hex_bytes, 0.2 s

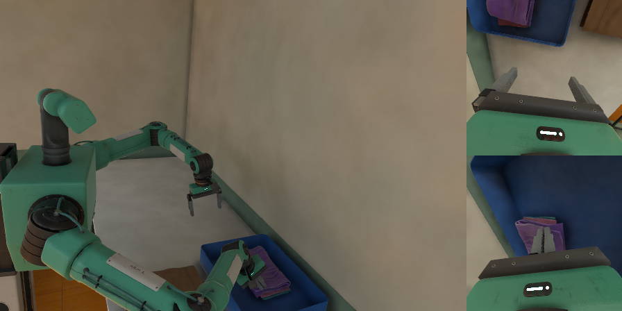R 191 819 994, 56 79 27, -71 62 -33, 3. L -44 669 1246, 15 99 7, -90 17 -41, 110. Base. Camera 889, 3 32 95, 99 -11 0

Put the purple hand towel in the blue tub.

7F78437CF79D8077FDFA8800800800800800800000800800800
